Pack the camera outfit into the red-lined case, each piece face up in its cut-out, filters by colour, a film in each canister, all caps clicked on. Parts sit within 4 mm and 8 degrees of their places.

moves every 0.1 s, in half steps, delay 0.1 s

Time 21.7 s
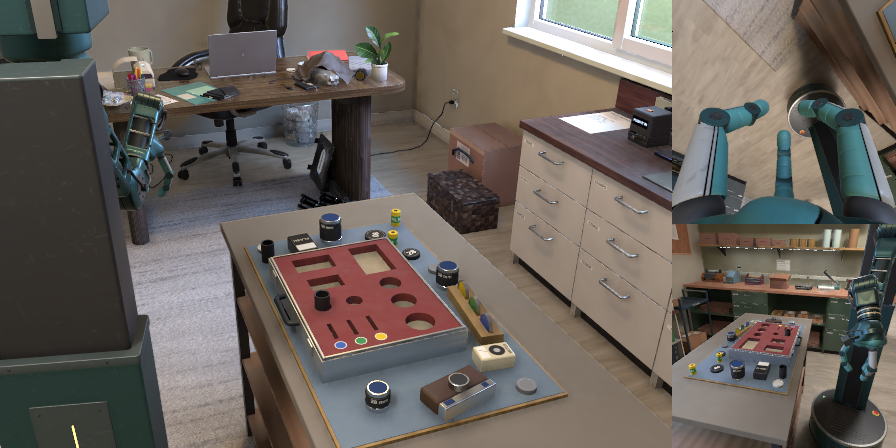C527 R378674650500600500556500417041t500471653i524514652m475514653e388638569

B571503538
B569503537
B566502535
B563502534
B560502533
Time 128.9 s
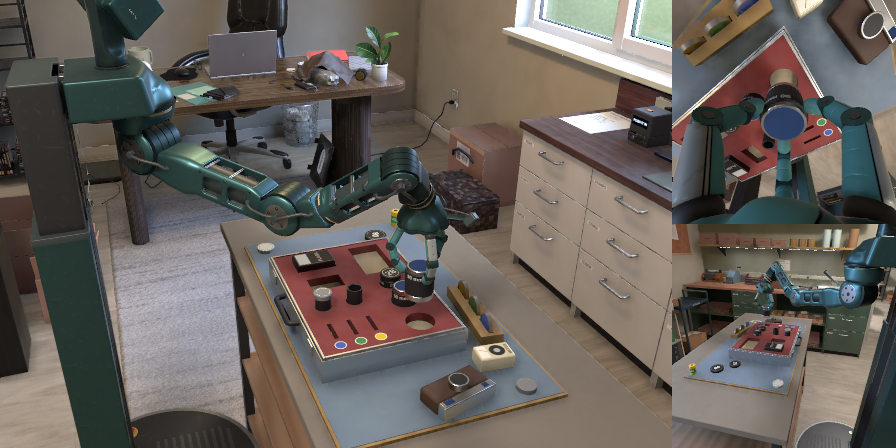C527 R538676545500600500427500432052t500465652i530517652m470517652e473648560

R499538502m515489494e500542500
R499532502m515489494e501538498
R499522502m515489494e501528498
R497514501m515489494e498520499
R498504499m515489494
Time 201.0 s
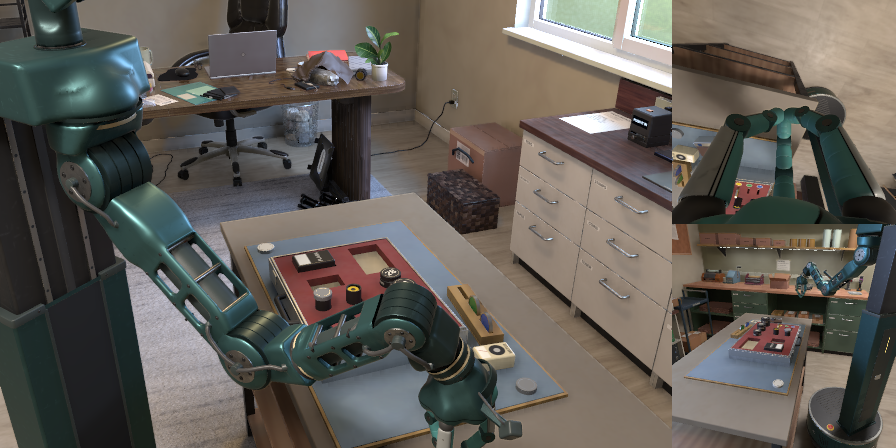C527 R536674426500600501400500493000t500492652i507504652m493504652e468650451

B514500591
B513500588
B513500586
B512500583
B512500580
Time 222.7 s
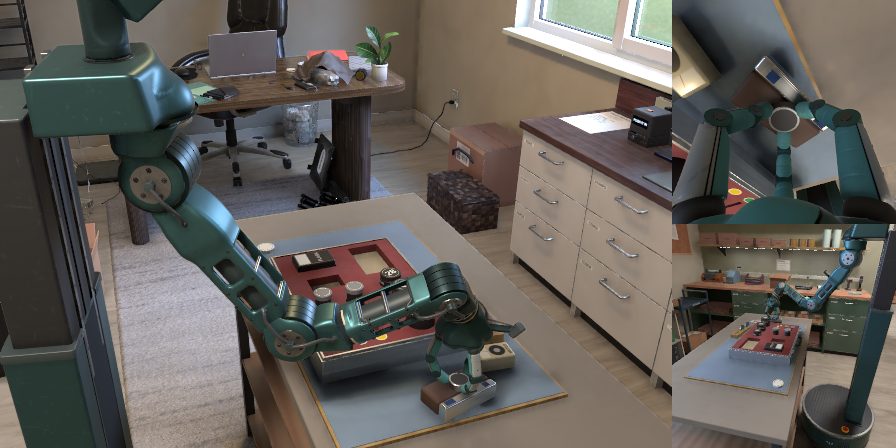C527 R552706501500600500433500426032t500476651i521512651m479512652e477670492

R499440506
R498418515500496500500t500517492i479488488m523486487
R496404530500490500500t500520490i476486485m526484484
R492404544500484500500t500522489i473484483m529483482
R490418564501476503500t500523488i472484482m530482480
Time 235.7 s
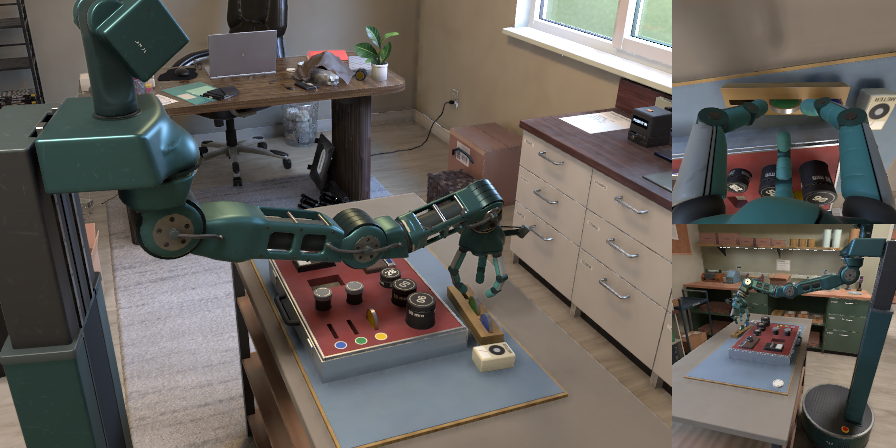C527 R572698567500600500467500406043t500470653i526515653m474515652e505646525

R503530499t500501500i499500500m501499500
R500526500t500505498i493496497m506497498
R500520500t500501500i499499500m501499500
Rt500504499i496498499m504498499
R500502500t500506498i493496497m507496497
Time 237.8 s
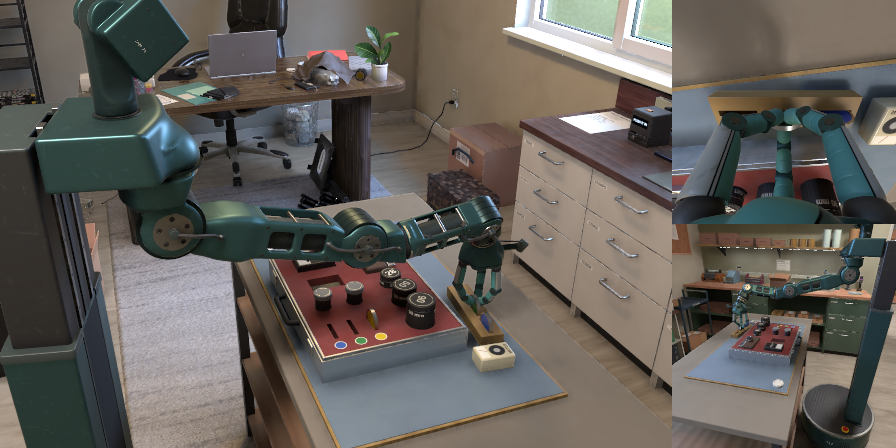C527 R572705567500600500468500405004t500492650i507504650m488507651e505645525

R500486500e500486500
R500472500e500470500
R500458500e500462500
R500452500e498464499
R500456500e500464500
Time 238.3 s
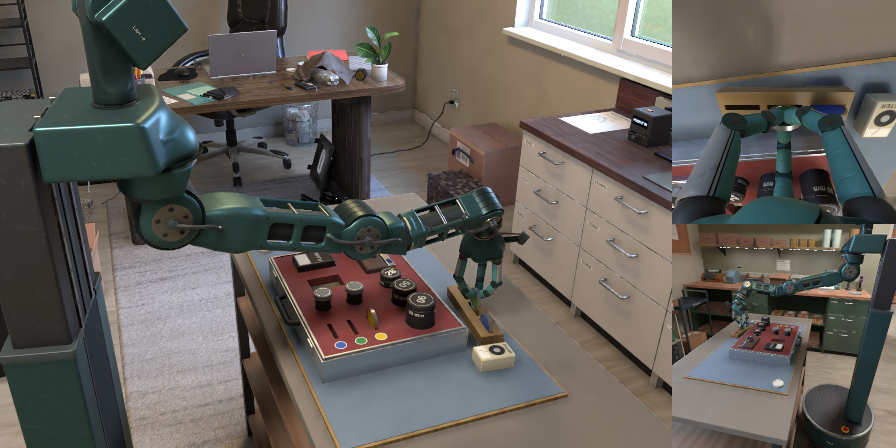C527 R573700567500600500468500405004t500492650i507504650m488507651e505640525

R500462500e500466500
R500466500e498468499
R500466500e498468499
R498468499e498466499
R498466499e500462500
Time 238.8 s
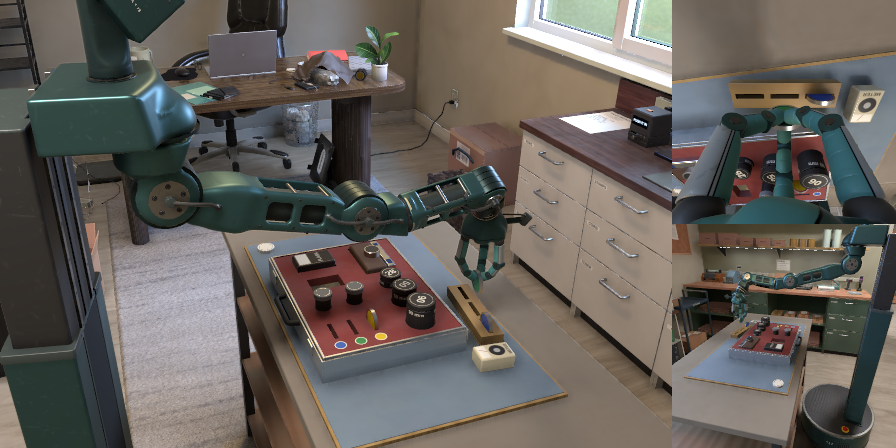C527 R573688567500600500468500405004t500492650i507504650m488507651e505629525

R500462500e500460500
R500462500e500462500
R500462500e500462500
R500464500e500462500
R500472500e500462500
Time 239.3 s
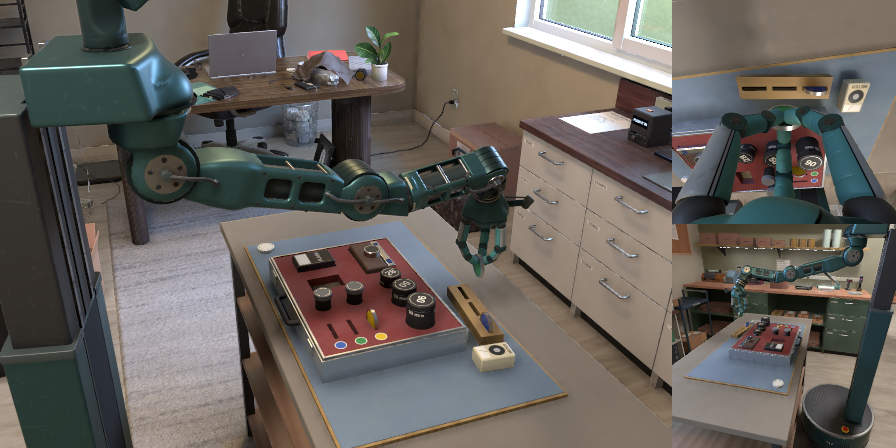C527 R573678567500600500468500405004t500492650i507504650m488507651e505619525

R500486500e500472500
Re498488499
hold
hold
hold
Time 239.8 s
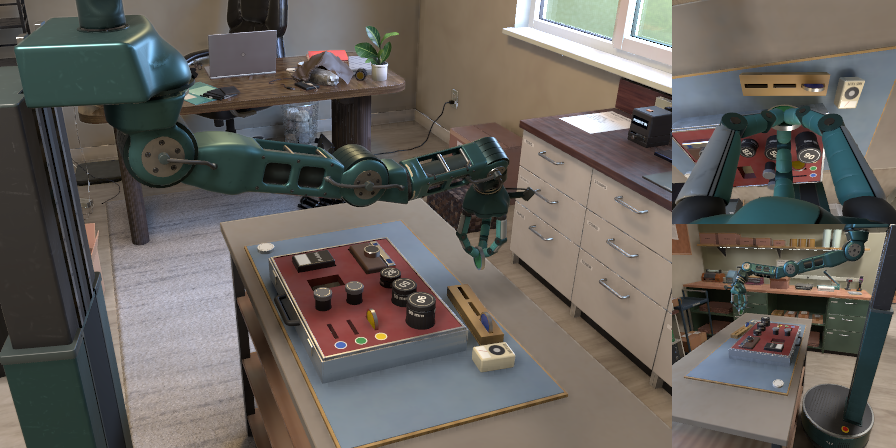C527 R572676567500600500467500405004t500492650i507504650m488507651e505615525

R489498496
R474498489500498500500
R455500482
R439498477499498502500
R422500471499496502500
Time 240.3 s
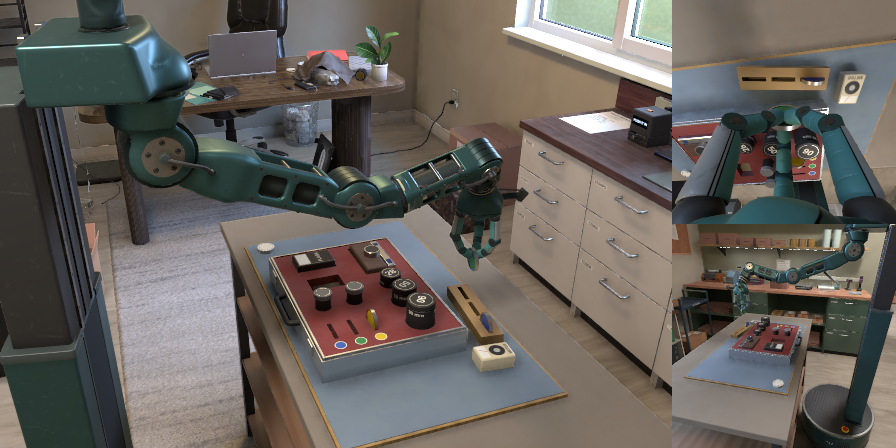C527 R566675564500600500468500405004t500492650i507504650m488507651e498632522

R410498467499494502500
R403500463498494503500
R402498462500494504500
R401500463500496504500
R402500464498496503500
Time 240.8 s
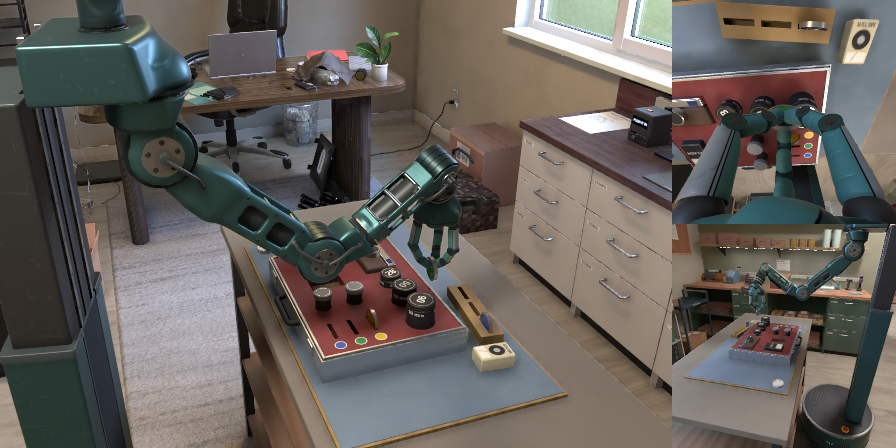C527 R543675556499600500473500404004t500492650i507504650m488507651e486650517

R402502464498494503500
R402506464500494504500
R407518465500494504500
R415532467
R431546475498496503500
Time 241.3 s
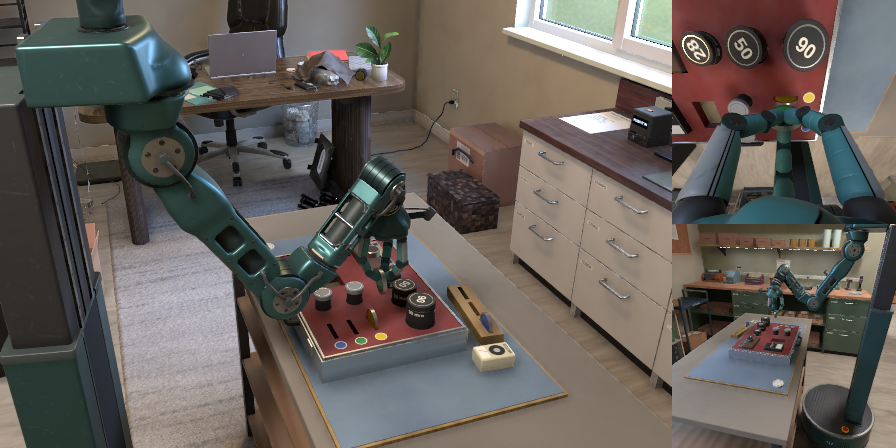C527 R517677546498600499477499403004t500492650i507504650m488507651e469663511

R450554482
R470548489
R486536496501498503500
R496520500
hold
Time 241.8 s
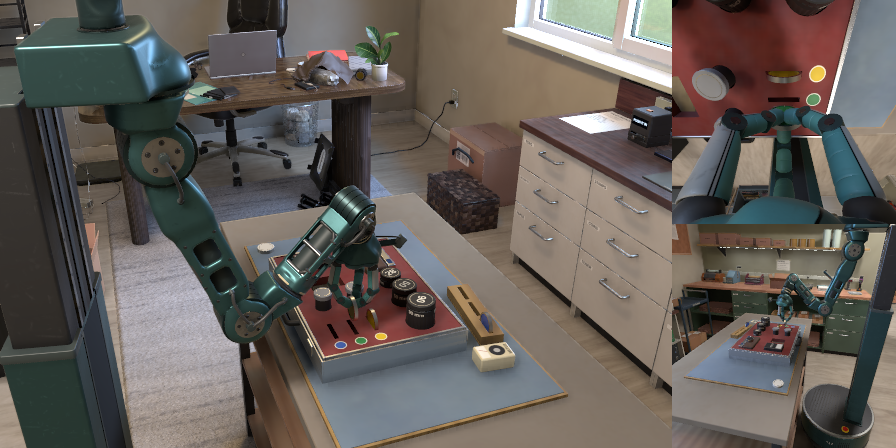C527 R505689541496600499480498402004t500492650i507504650m488507651e454670505

hold
hold
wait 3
R503504499
R503506499
R502508501499500497500
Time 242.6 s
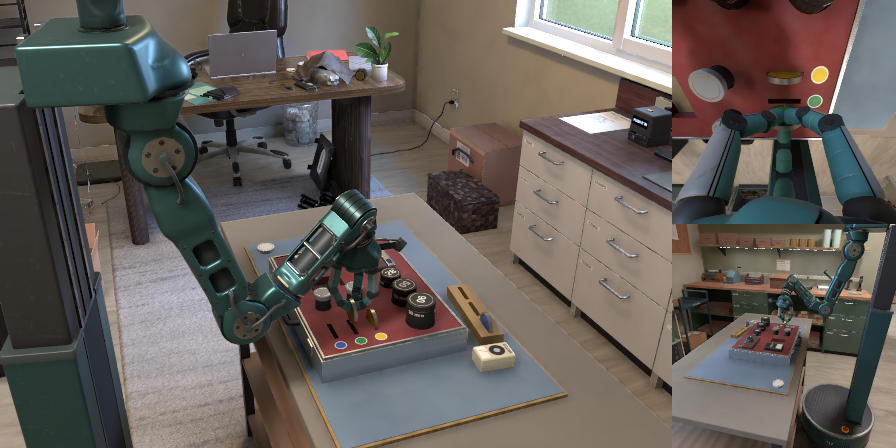C527 R505690541495600499480498402004t500492650i507504650m488507651e454670505

R502508501
R502506501
R500506500
R500510500
R500512500
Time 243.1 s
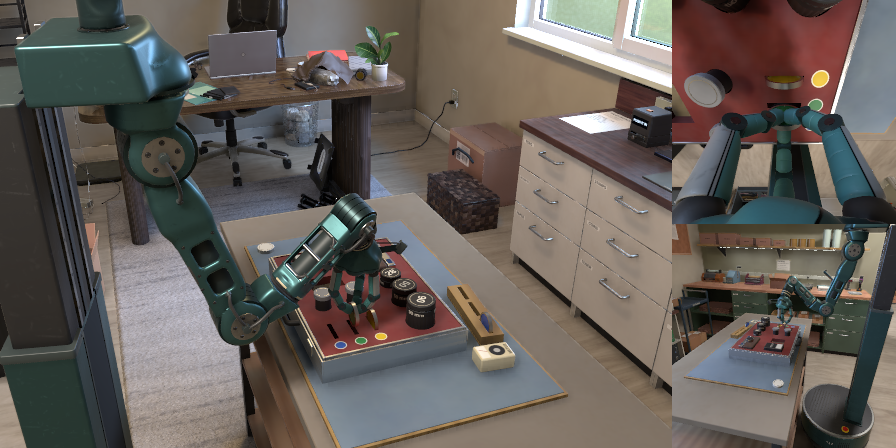C527 R505693541497600498480498402004t500492650i507504650m488507651e452671504

R500516500
R500518500
R498526499
R498532499
R499532497
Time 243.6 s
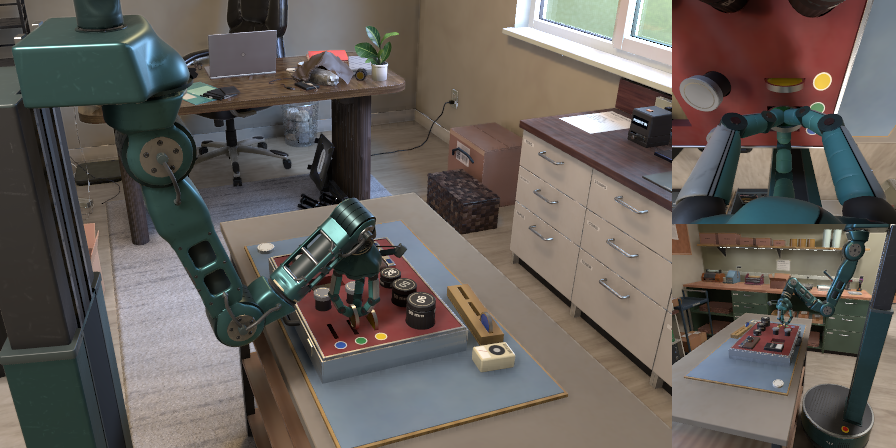C527 R506694541498600499480499402003t500493649i506504649m488507650e452671504

hold
hold
R498518499499500502500
R498508499500500500500
R498500499499500497500
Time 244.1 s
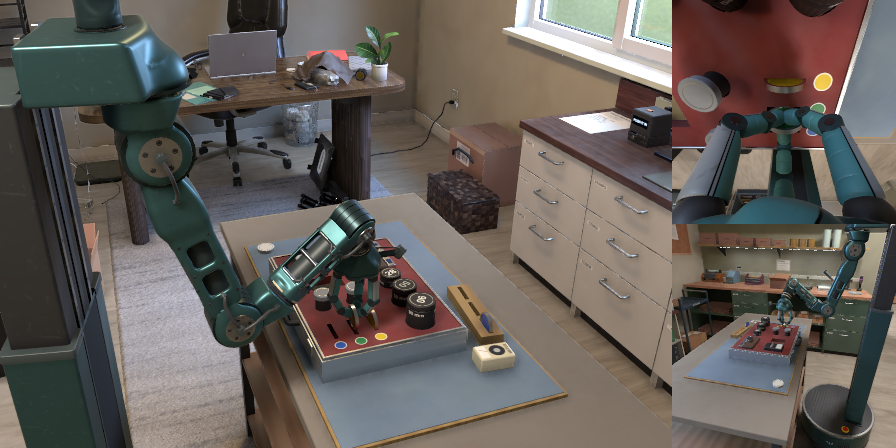C527 R505695541498600499480499402002t500493649i506504649m487507649e451671504

R497496498500500496500
R497496498
hold
hold
hold
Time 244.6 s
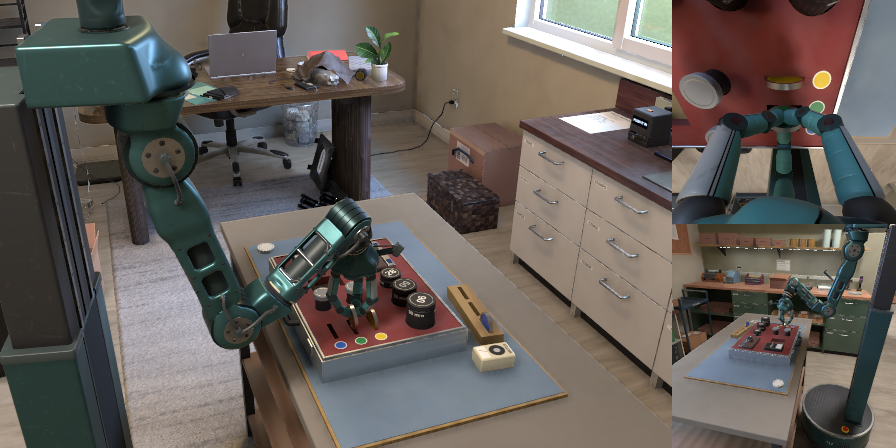C527 R505694541500600500480500402003t500493649i506504650m487507650e450672503

hold
hold
hold
R502494501
R503490502
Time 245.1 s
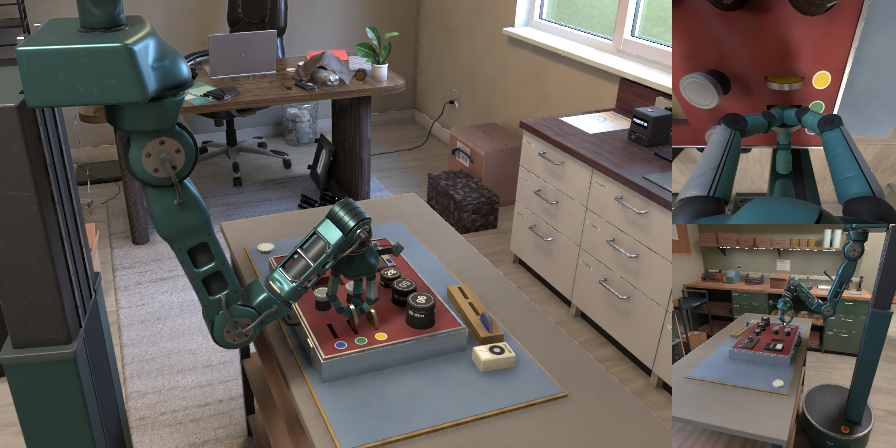C527 R505694541500600500480500402003t500493649i506504650m487507650e450672503

R505490503500498500500
R505490503
hold
hold
hold
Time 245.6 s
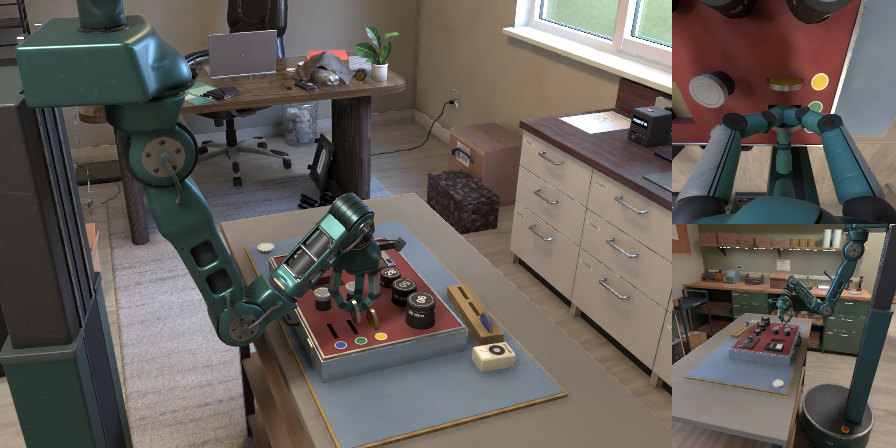C527 R506692542500600500481500402003t500493649i506504650m487507650e452671504

R500500500
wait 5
R500504500498496511500
R503508499495494520500
R503512499
R502512501497498505500
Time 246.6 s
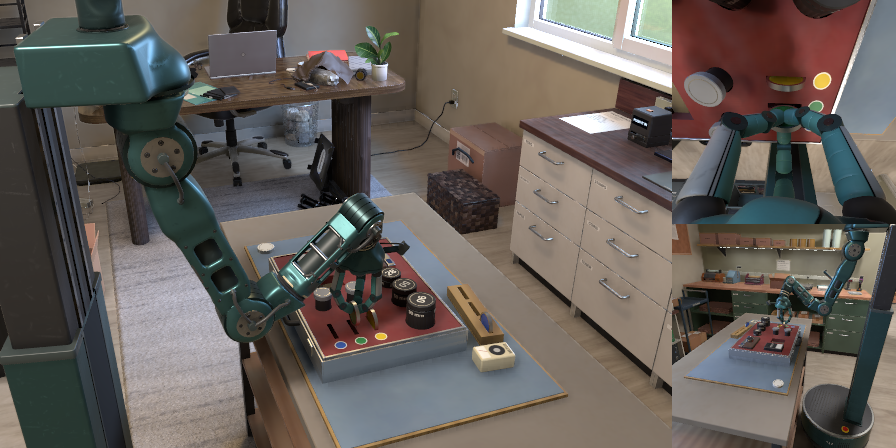C527 R506693542491600497484496401003t500493649i506504650m487507650e456670505

R498510499
R498506499
hold
R500504500
hold
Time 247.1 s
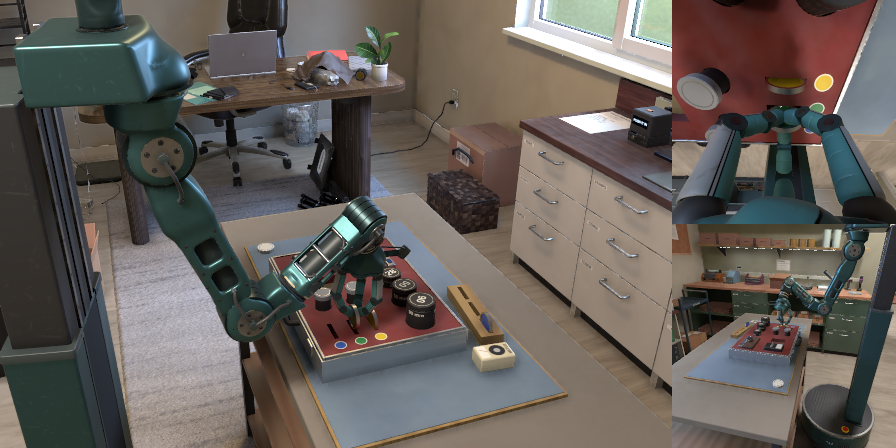C527 R506694541491600497484495401003t500493649i506504650m487507650e456670505

hold
hold
R498496499501502498500
R496488500503502495500
R490486497502502492500
R486492496501502494500
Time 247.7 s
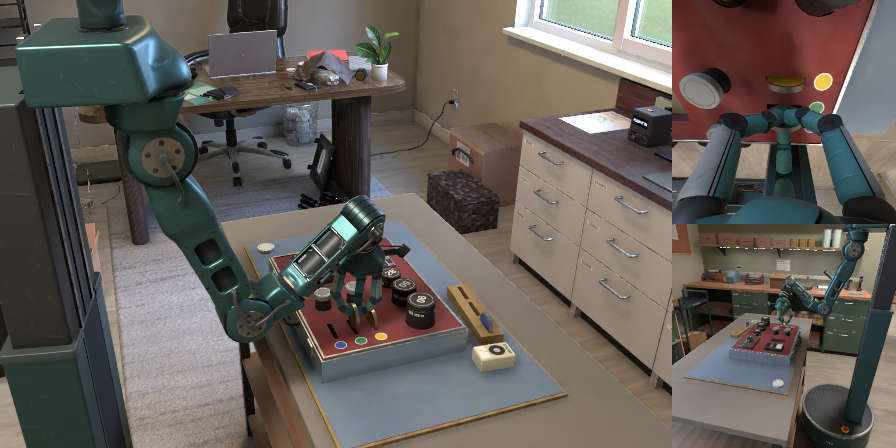C527 R506693542492600498483496401003t500493649i506504650m487507650e455670505

R489496496
hold
R500500500
hold
hold
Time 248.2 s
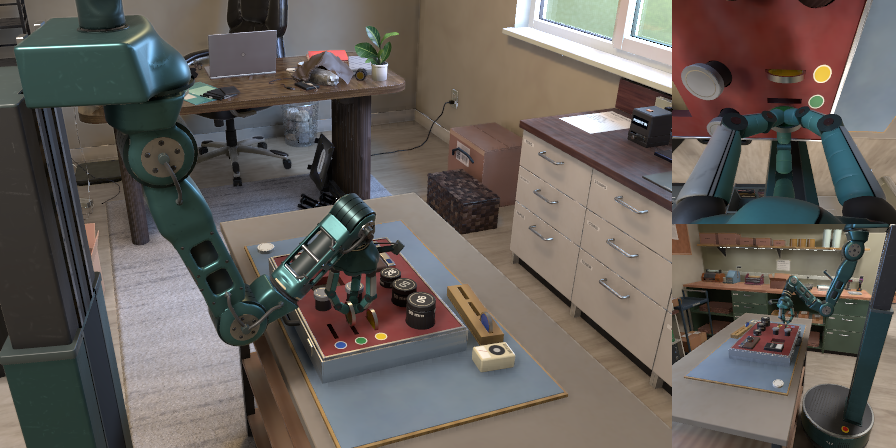C527 R504692541495600498482498402003t500493649i506504650m487507650e453671504

hold
hold
R502502501
R506504501
R508504502
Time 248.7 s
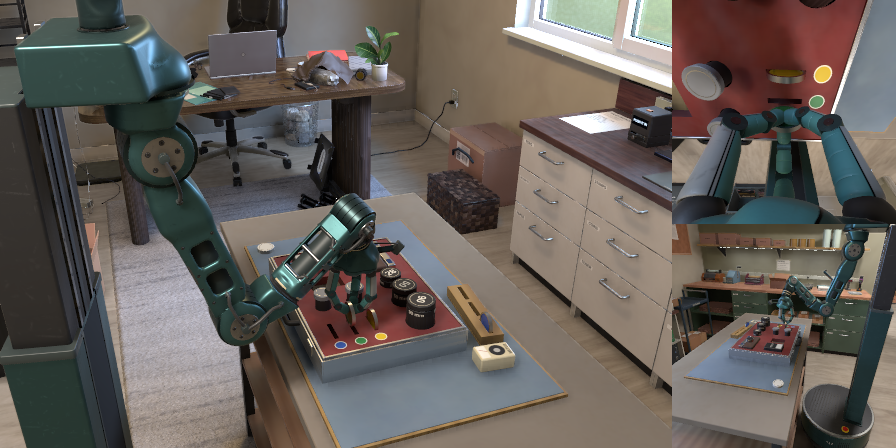C527 R504692541495600498482497402003t500493649i506504650m487507650e453671504

R506502501
hold
hold
R500500500
hold
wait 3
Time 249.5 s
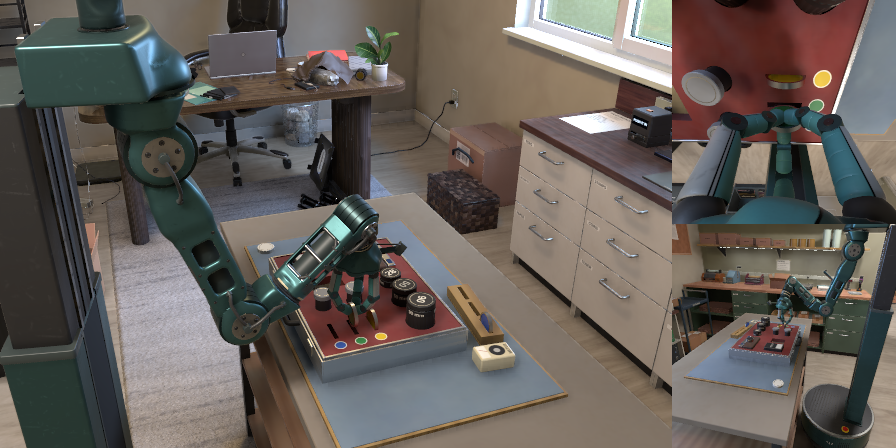C527 R505693541495600498482497402003t500493649i506504650m487507650e453671504

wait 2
R500504500499492506500
R500506500498486511500
R503508499498490508500
R500512500
R500510500
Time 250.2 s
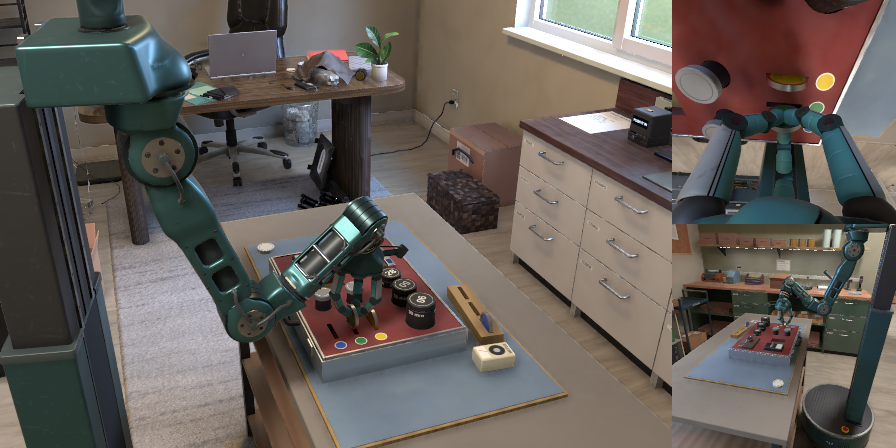C527 R505694541490599496489495401003t500493649i506504650m487507650e456670505

R498510499
hold
hold
hold
R498506499501502498500
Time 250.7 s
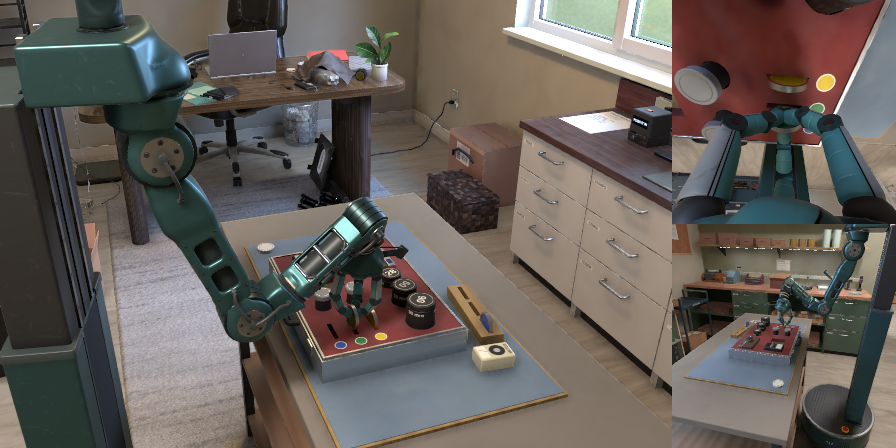C527 R505695541490599497489496401003t500493649i506503650m487507650e456670505

R497500498503506495500
R497496498501508494500
R494494499501508494500
R492494498502506492500
R492496498501506494500
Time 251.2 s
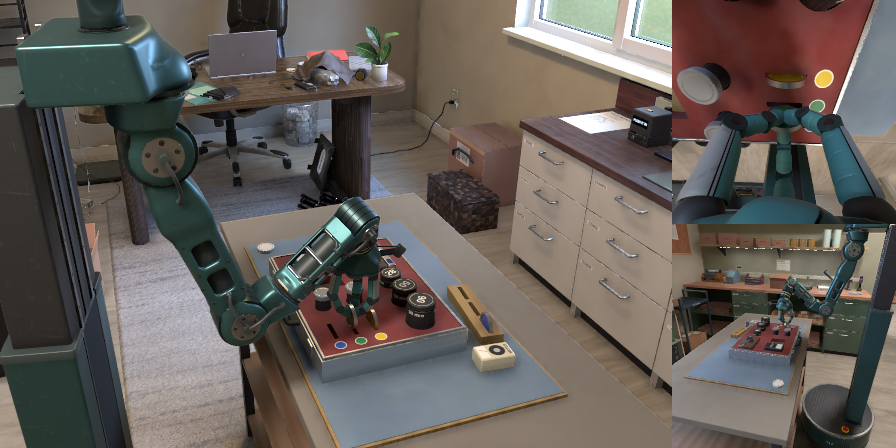C527 R504694541495600499484498401003t500493649i506504650m487507650e453671504

R494498499502504497500
hold
R500500500500500500500
hold
hold
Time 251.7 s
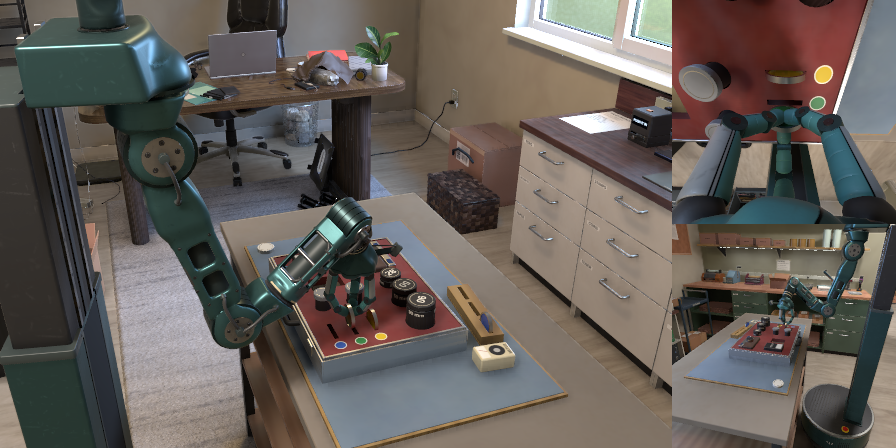C527 R504693541497600500482499402003t500493649i506504650m487507650e450671503

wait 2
R504500500499500502500
R506500501498502503500
R508502502498502503500
R508502502498502503500
hold
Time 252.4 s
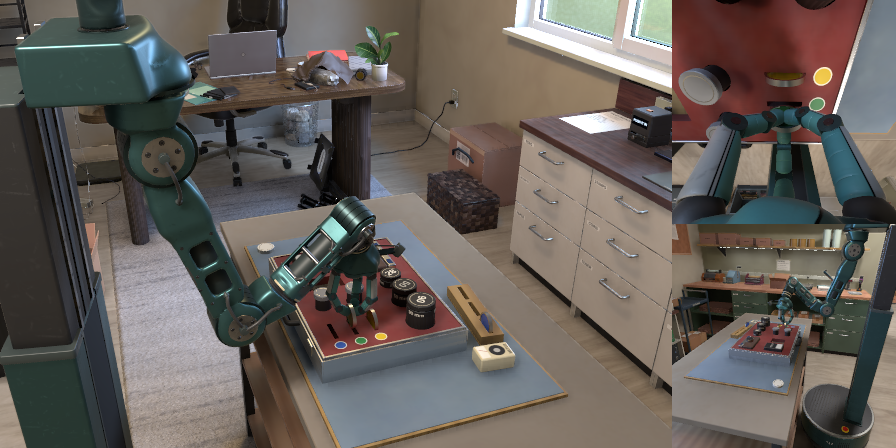C527 R505693541495600499481498402003t500493649i506504650m487507650e452671504

hold
hold
hold
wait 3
R499504502
R499510502
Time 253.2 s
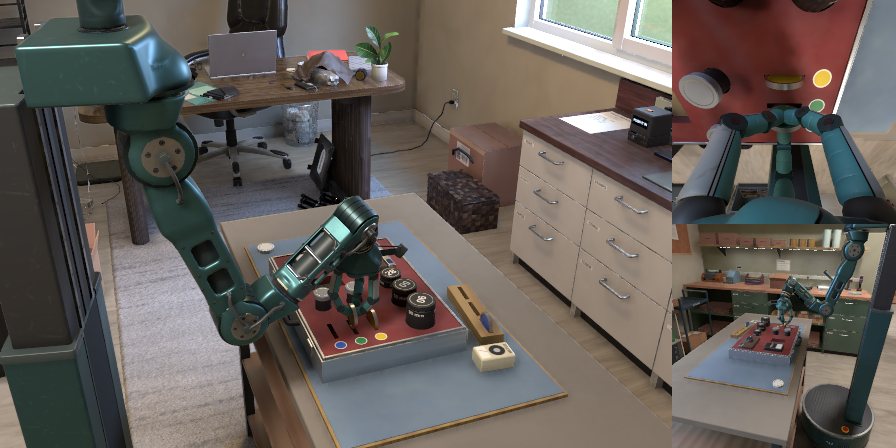C527 R505694541494600498480497402003t500493649i506504650m487507650e453671504

R500512500
R500512500
R500512500
R500514500
R500516500
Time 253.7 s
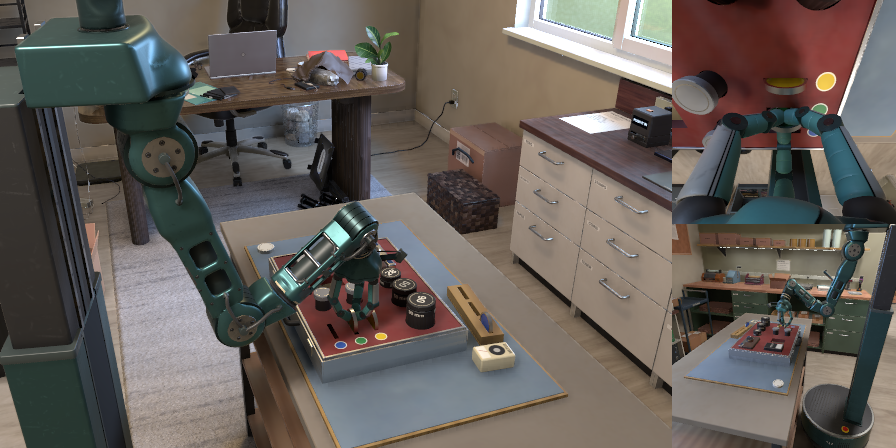C527 R505697541494600498480497402003t500493649i506504650m487507650e452671504

R500516500
hold
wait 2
R500502500t500507496i488493492m518490491
Rt500499499i497498497m509495496
Rt500490502i508504501m499501500
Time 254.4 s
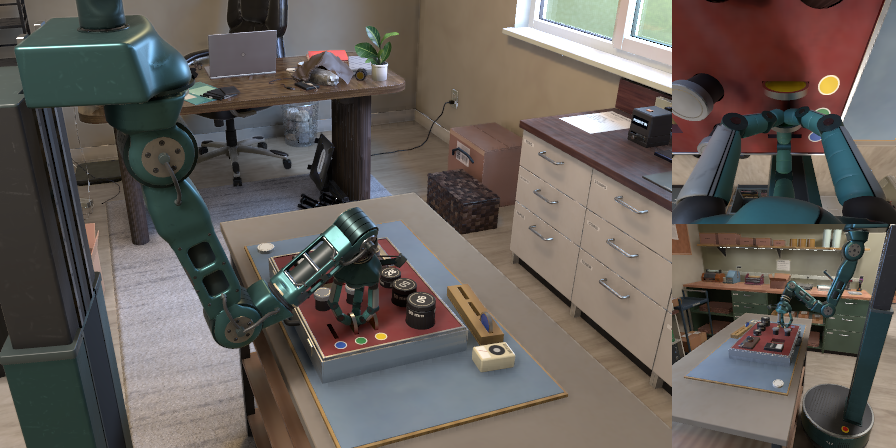C527 R505699541494600498480497402003t500493649i506504650m487507651e450671503

Rt500488503i511507503m495503502
Rt500487504i512507503m495503502
Ri509505503m495503502
Rt500498501i503502501m498501501
Rt500501500
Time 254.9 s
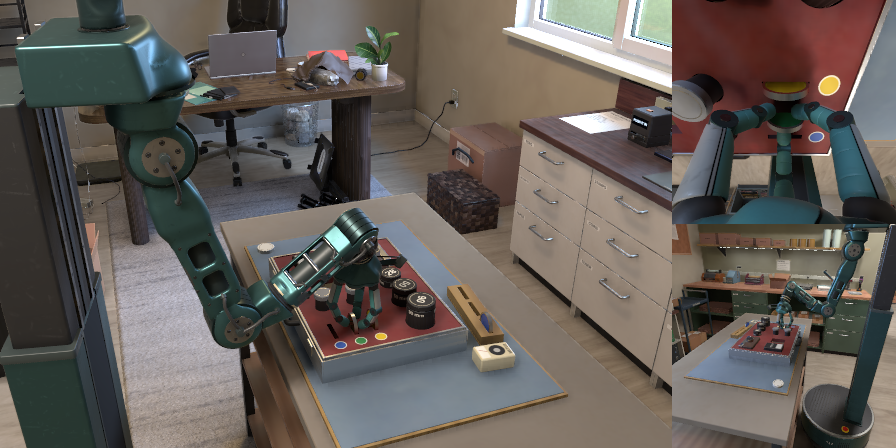C527 R505700541494600498480497402025t500479653i518510652m483510652e450672503

hold
hold
R503486499t500498500i501501500m499501500
R505472499t500492500i506504500m494504500
R514452497t500487500i511506500m489506500
R524436496t500484500i515508500m485509500
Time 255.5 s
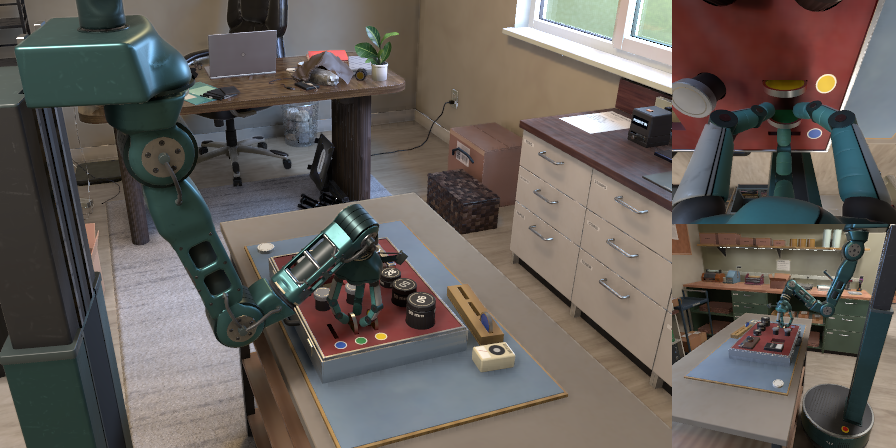C527 R506695541494600498480497402032t500475653i521512653m479512653e454670504

R543432491501502498500t500485500i514508500m486508500
R565440485t500490499
R582460480500504500500
R592482479499504497500
R597498479500504496500
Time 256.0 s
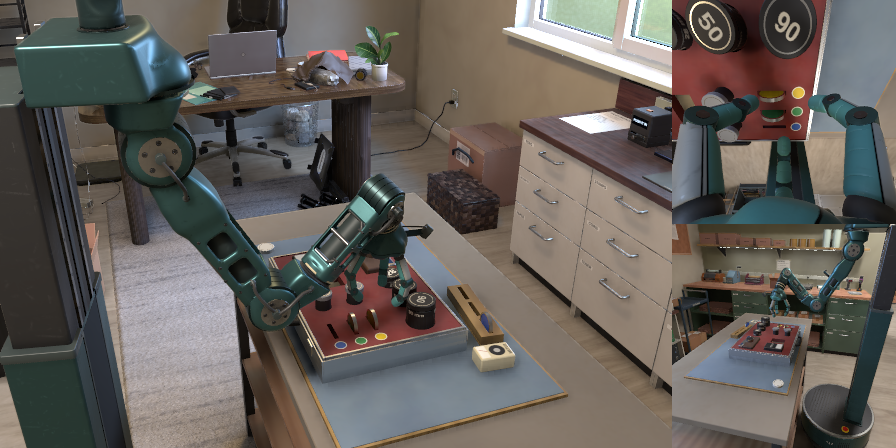C527 R522681538495600499478498403068t500458652i536521653m464521653e472662507

R598506477500504496500
R599512476501506498500
R599516476502506497500
R600520478500504496500
R597524479500504496500
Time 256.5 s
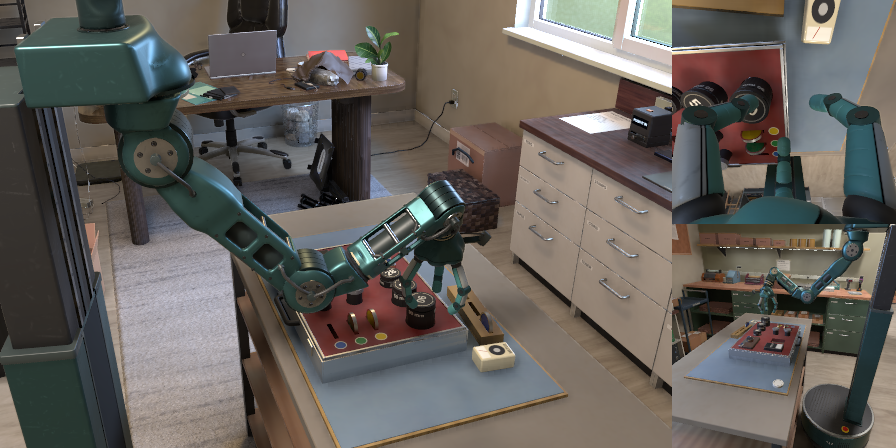C527 R546683532497600500474499403068t500457652i537521653m463521653e485654505

R590536479500504496500
R580550483500504496500
R562560486500502496500
R543560491
R523548497
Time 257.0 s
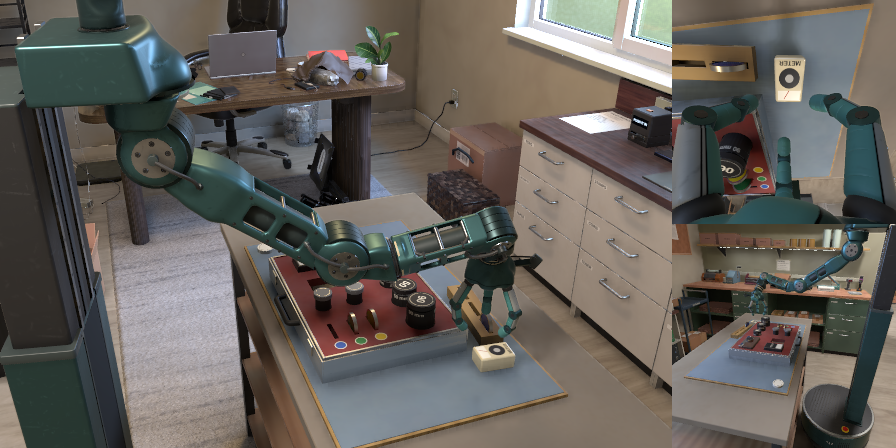C527 R568694527498600500471499404068t500457652i537521653m463521653e499639503

R510532499
R503516499
R500506500501502498500
hold
hold
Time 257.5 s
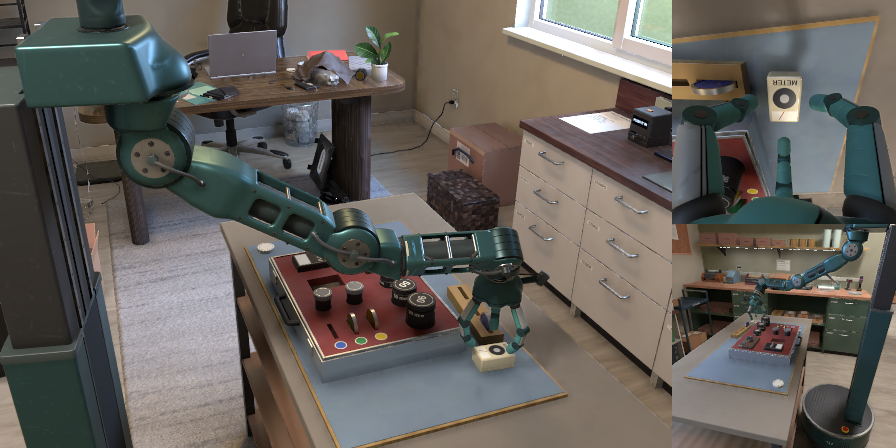C527 R571702526500600500470500405068t500457652i537521653m463521653e501635503

hold
R500512500
R500524500500502500500
R501528498
R501526498
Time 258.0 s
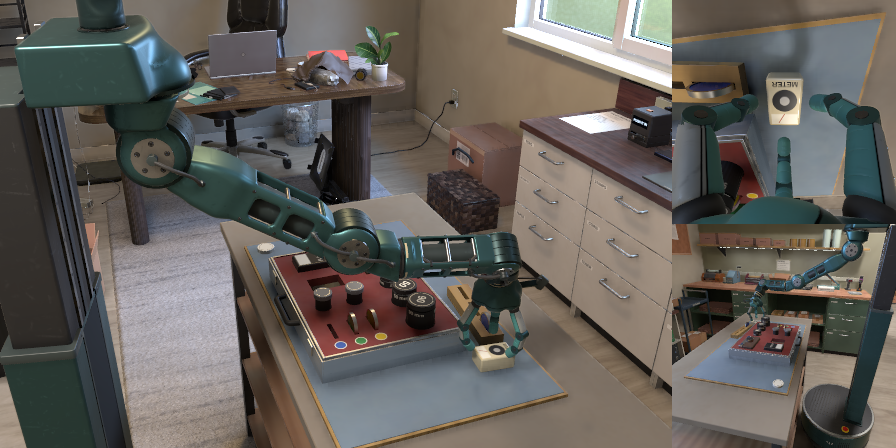C527 R572704526500600500469500405068t500457652i537521653m463521653e502634503

R500522500
R500516500
hold
R500502500
hold
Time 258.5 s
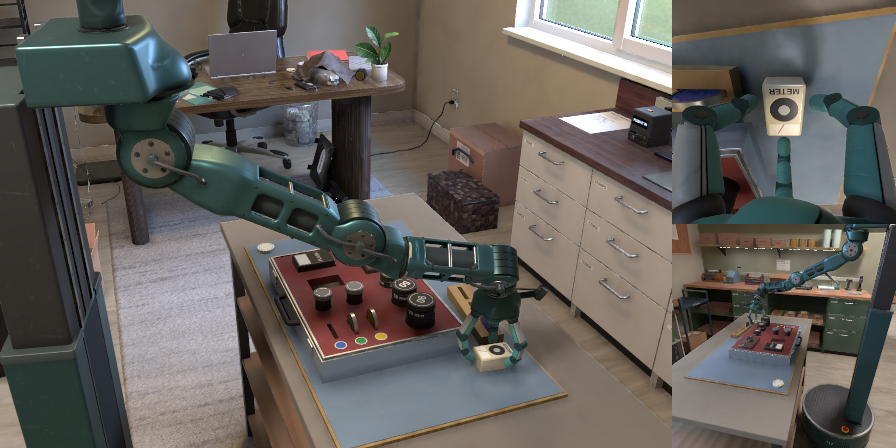C527 R572709526500600500469500405068t500457652i537521653m463521653e504631503

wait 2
Rt500505500i495497499m505497499
Rt500511500
Ri495497500
Rt500504500i496498500m504498500
Rt500498500i496498500m504498500
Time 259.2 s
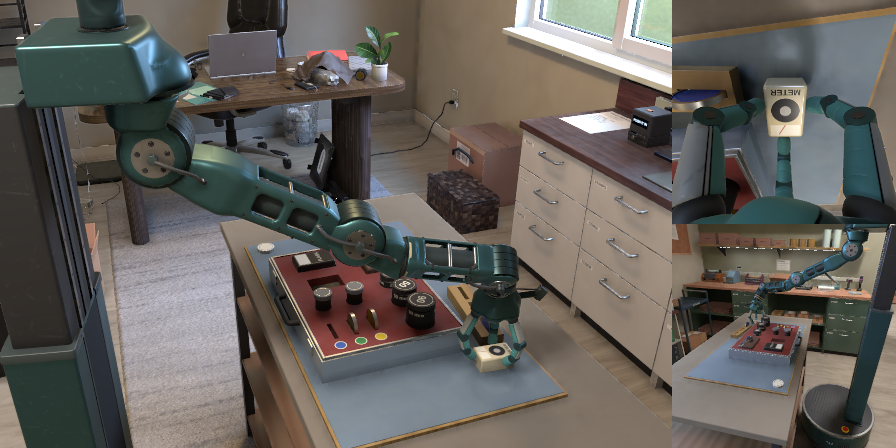C527 R572709526500600500469500405056t500467652i532519652m468519652e504631503

Rt500501500i499500500m501500500
Rt500506498i494496498m506497498
Rt500511497i488493496m511494496
Rt500513496i484491494m515491494
hold
Rm513493496
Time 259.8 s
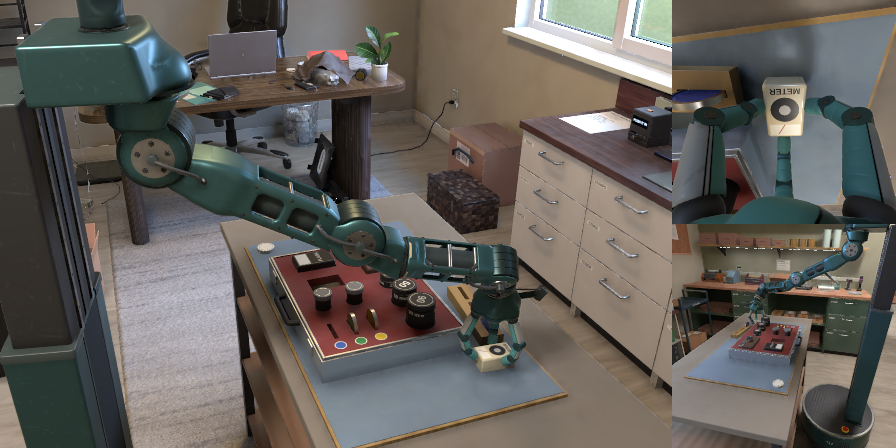C527 R572709526500600500469500405051t500468652i530517652m471517651e504631503

Rm513493496
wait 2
R500486500
R499468502
R493444503
R490422505
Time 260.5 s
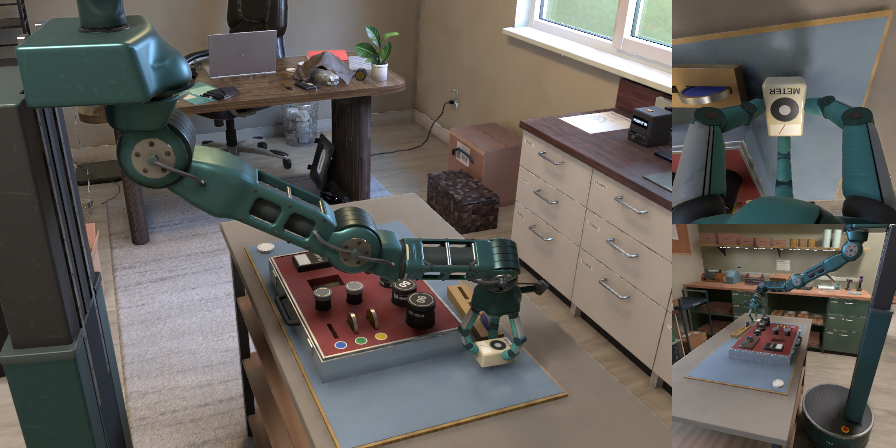C527 R571703527500600500469500405051t500468652i530517652m471517651e501636503

R480406514
R469402521498498499500
R453416532
R438432540500498500500
R426456549
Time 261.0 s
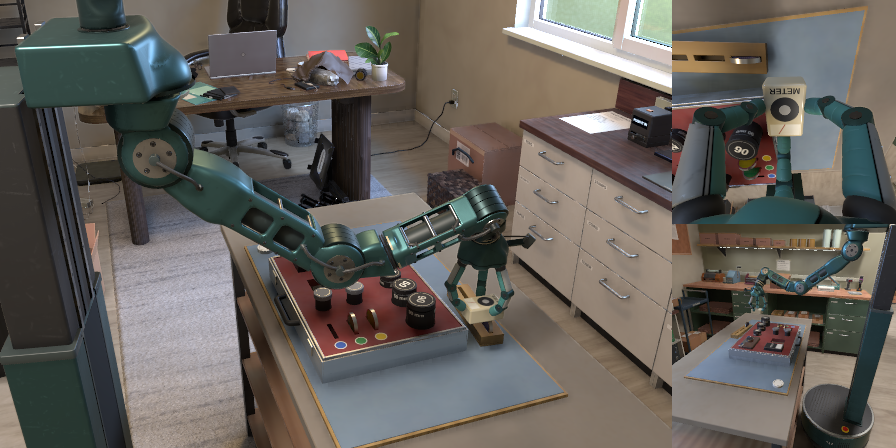C527 R563682532501600500470500405051t500468652i530517652m471517651e495643505

R416476557499496502500
R410492560
R410500560502496501500
R408506559i485492495m513494496
R410506560500498500500i485492495m513494496
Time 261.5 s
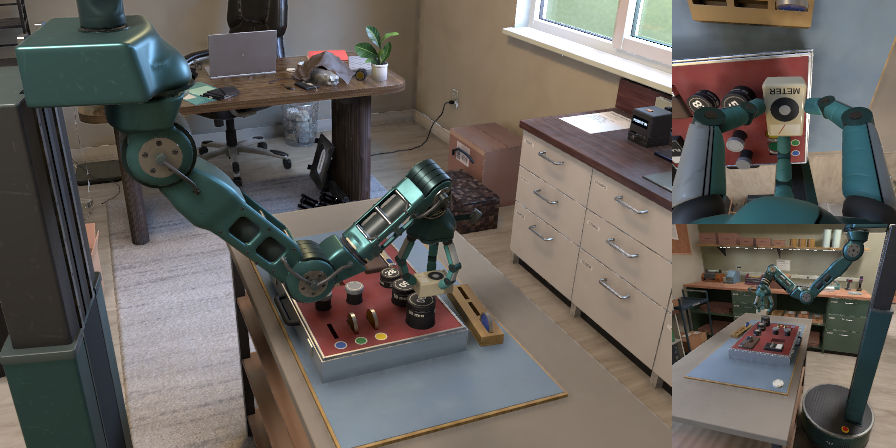C527 R540678547501600500473500404051t500468652i530517652m471517651e483654512

R410506560499496502500i485492495m513494496
R408506559i485492495m513494496
R408506559i485492495m513494496
R410506560502496501500i485492495m513494496
R411506558i485493495m513494496
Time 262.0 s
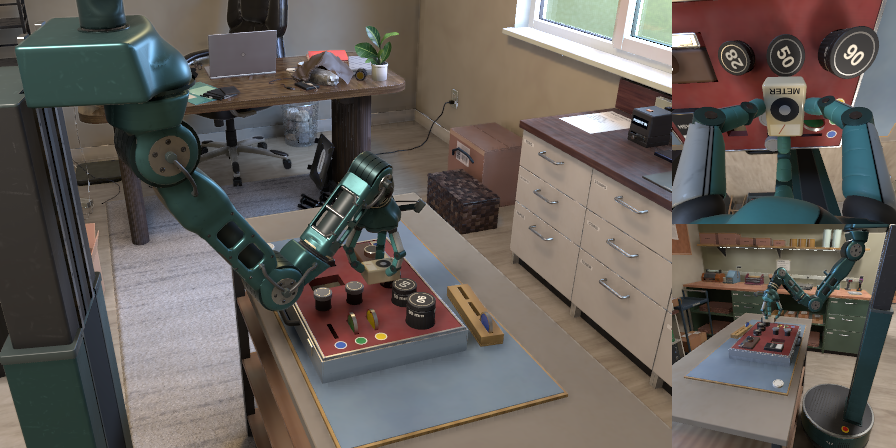C527 R515680563500600500475500403051t500468652i530517652m471517651e468662518

R411508558500496500500i485493495m513494496
R412516557i485493495m513494496
R416526554500498500500i485493495m513494496
R431538545502498501500i485493495m513494496
R447544533i485493495m513495496
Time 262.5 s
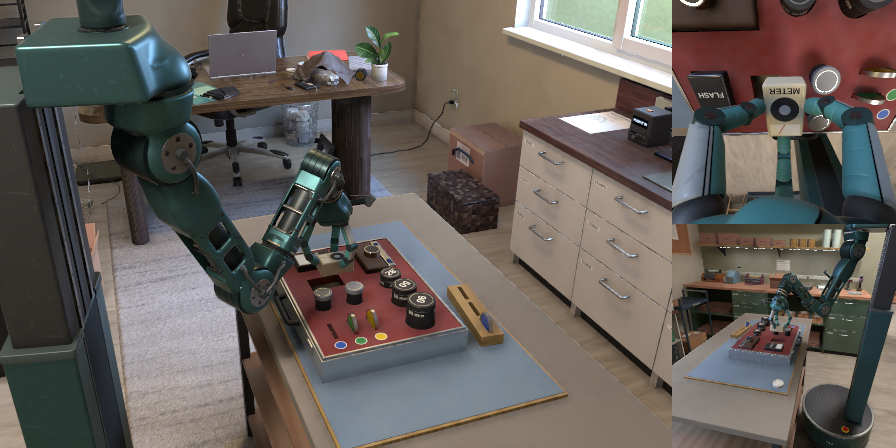C527 R491685578501600500478500402051t500468652i530517652m471517651e454667522

R470538519500498500500i485493495m514495496
R485526510i485493495m514495496
R496514502i485493495m514495496
Ri485493495m514495496
R500500500i485493495m514495496
